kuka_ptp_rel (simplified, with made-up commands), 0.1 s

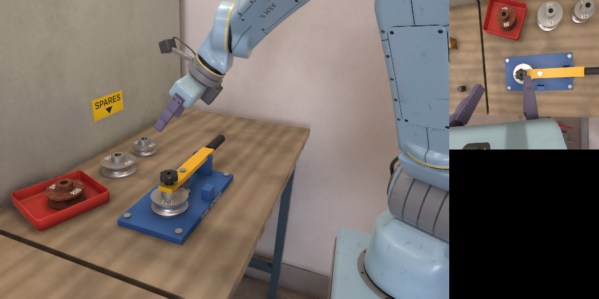R joints -62 31 -89 123 61 52 90, 526 -23 228, 57 5 -82, 9 -100 0, 72. Torso joints 505. Base. Camera 227 547 446, 30 -86 -42, -94 -34 4

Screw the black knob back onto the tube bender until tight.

END
